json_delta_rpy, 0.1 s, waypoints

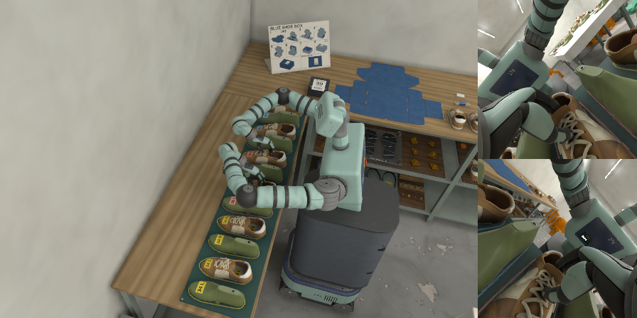R 420 -105 65, -25 -1 -97, -97 -1 25, 32, tips 12 17 105, 18 62 105, 4 62 106. L 419 111 66, -25 1 -97, 97 -2 -25, 33, tips 13 -17 105, 17 -62 106, 3 -62 106. Base. Camera 191 1190 1348, 19 -67 -72, -96 -29 1

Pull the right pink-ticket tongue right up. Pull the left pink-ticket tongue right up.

{"right": {"position": {"x": -0.1, "y": -0.3, "z": -1.0}, "grip": 0.22, "thumb": {"thumb_x": 0.0, "thumb_y": 3.0, "thumb_z": 0.1}, "index": {"index_x": 1.0, "index_y": -3.0, "index_z": 0.0}, "middle": {"middle_x": 0.0, "middle_y": -3.1, "middle_z": -1.2}}, "left": {"position": {"x": 0.4, "y": 0.2, "z": -0.8}, "rotation": {"roll": 0.1, "pitch": -0.1, "yaw": 0.0}, "grip": 0.20, "thumb": {"thumb_x": 0.0, "thumb_y": -3.0, "thumb_z": -1.0}, "index": {"index_x": 0.5, "index_y": 3.6, "index_z": -0.1}, "middle": {"middle_x": 0.0, "middle_y": 4.1, "middle_z": -2.1}}, "base": {"forward": -0.3, "left": -0.4, "turn_left": 0.0}}
